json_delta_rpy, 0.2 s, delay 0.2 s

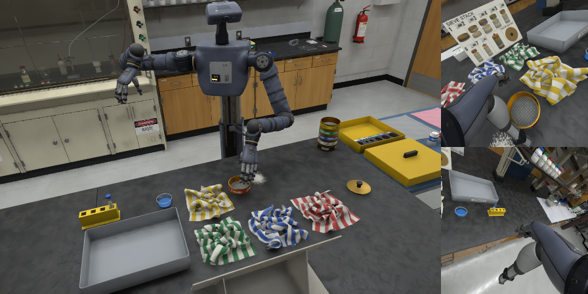R 440 -370 402, 0 0 -100, 96 -27 0, 96, tips 15 -12 123, 21 106 124, 4 106 125, -13 107 122, -28 104 102. L 558 176 99, 8 -31 -95, -97 -25 0, 96, tips 15 27 115, 21 -120 115, 4 -120 117, -12 -121 113, -28 -117 92. Base. Camera 1608 365 899, -82 -22 -52, -22 97 -5

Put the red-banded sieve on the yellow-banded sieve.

{"left": {"position": {"x": 0.1, "y": -1.3, "z": -4.4}, "rotation": {"roll": 0.1, "pitch": -0.2, "yaw": -0.2}}}
